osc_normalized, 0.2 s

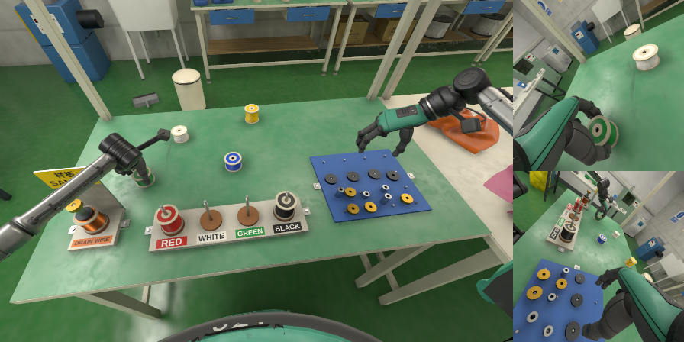R 477 -403 132, 0 1 -100, 36 93 1, 74, tips 15 2 125, 23 91 126, 7 91 125, -10 40 66, -22 39 60. L 559 275 30, 0 0 -100, -82 -57 0, 46, tips 15 -16 124, 24 -76 126, 7 -78 125, -10 -40 66, -21 -39 60. Base. Head -8 49. Camera 95 -11 569, 62 -9 -78, -13 -99 1

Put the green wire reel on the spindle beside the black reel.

[0.000, 0.000, 0.000, 0.000, 0.000, 0.000, -0.55, 0.000, 0.000, 0.000, 0.000, 0.000, 0.000, 0.000, 0.000, 0.000, 0.000, 0.000, 0.000, 0.000, 0.000, 0.000, 0.000, 0.000, 0.000, 0.000, 0.000, 0.000, 0.40, 0.010, -0.083, -0.012, -0.005, 0.041, -0.005, -0.002, 0.037, -0.013, 0.000, 0.000, -0.018, -0.001, 0.001, -0.019, 0.000, 0.000, 0.000, 0.000, 0.000]
